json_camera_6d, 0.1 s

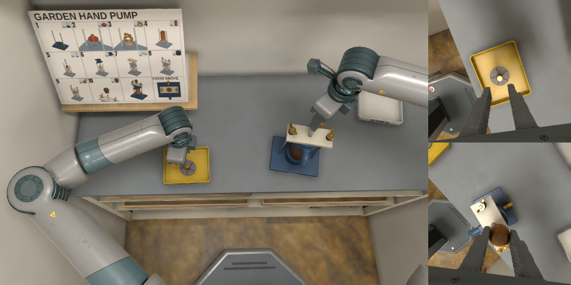R 295 -61 907, 0 35 94, 73 -64 23, 36. L -94 45 1029, 1 35 94, 16 -93 34, 32. Base. Camera 1916, 0 -35 -94
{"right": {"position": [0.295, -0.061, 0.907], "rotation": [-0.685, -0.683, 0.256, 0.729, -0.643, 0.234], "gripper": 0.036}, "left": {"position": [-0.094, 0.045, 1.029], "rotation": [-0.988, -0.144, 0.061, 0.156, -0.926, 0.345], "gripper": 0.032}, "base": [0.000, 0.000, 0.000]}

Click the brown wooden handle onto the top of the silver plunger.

{"right": {"position": [0.289, -0.049, 0.903], "rotation": [-0.685, -0.682, 0.258, 0.729, -0.642, 0.239], "gripper": 0.024}, "left": {"position": [-0.093, 0.045, 1.029], "rotation": [-0.988, -0.144, 0.062, 0.156, -0.925, 0.345], "gripper": 0.032}, "base": [0.000, 0.000, 0.000]}
